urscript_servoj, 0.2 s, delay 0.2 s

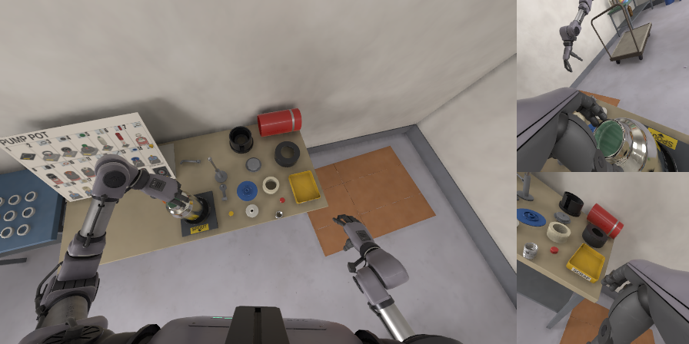R joints -53 35 131 7 -38 22, 230 -340 173, 0 0 -100, 99 15 0, 96, tips 15 -12 123, 26 105 124, 5 106 125, -16 106 122, -40 102 103. L joints 0 45 121 86 -104 -70, 335 322 277, -3 3 -100, 26 97 2, 68, tips 15 -5 125, 24 -89 126, 5 -88 126, -11 -40 64, -27 -38 58. Torso joints 558. Base. Camera 215 1 924, 35 1 -94, 2 -100 0
servoj([-0.9302, 0.6057, 2.2888, 0.1225, -0.6679, 0.3892]) # right
rq_move(0) # right
set_thumb([0.015, -0.012, 0.123]) # right
set_index([0.026, 0.105, 0.124]) # right
set_middle([0.005, 0.106, 0.125]) # right
set_ring([-0.016, 0.106, 0.122]) # right
set_little([-0.040, 0.102, 0.103]) # right
servoj([-0.0054, 0.7840, 2.1081, 1.5043, -1.8153, -1.2184]) # left
rq_move(73) # left
set_thumb([0.015, -0.005, 0.125]) # left
set_index([0.024, -0.089, 0.126]) # left
set_middle([0.005, -0.088, 0.126]) # left
set_ring([-0.011, -0.040, 0.064]) # left
set_little([-0.027, -0.038, 0.058]) # left
set_torso([0.558])
set_base([0.000, 0.000, 0.0000])

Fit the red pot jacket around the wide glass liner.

servoj([-0.9306, 0.6067, 2.2887, 0.1221, -0.6673, 0.3904]) # right
servoj([0.0162, 0.8666, 2.1532, 1.5969, -1.7859, -1.1566]) # left
rq_move(77) # left
set_thumb([0.015, -0.006, 0.125]) # left
set_index([0.024, -0.087, 0.126]) # left
set_ring([-0.011, -0.040, 0.066]) # left
set_little([-0.027, -0.038, 0.059]) # left
